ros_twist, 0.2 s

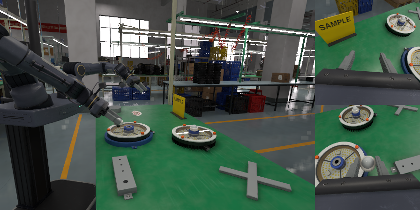R 522 -184 134, 75 23 -61, 29 -96 0, 39. L 518 289 205, 80 -12 -59, -14 -99 0, 63. Base. Camera 818 -913 385, -16 96 -22, 99 17 3

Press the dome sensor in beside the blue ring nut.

right_twist: {linear: {x: -0.108, y: 0.217, z: 0.019}, angular: {x: -0.01, y: 0.00, z: 0.48}}
right_gripper: {position: 0.028}
left_twist: {linear: {x: 0.000, y: 0.002, z: 0.000}, angular: {x: 0.00, y: 0.00, z: 0.00}}
left_gripper: {position: 0.063}
cmd_vel: {linear: {x: 0.000, y: 0.000}, angular: {z: 0.00}}
